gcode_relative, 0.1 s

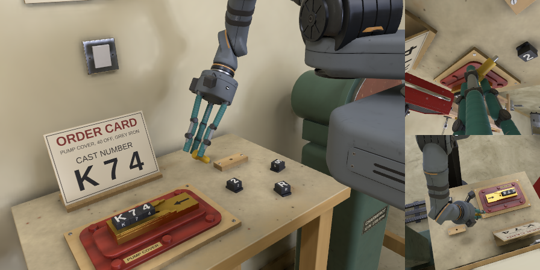R 560 115 964, -13 57 -81, -17 -82 -55, 27. Base. Camera -86 520 1318, 77 -51 -38, -58 -82 -6

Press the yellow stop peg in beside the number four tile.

G91 G1 X-11.8 Y17.7 Z3.7 A5.4 B-1.3 C0.3 S18.3
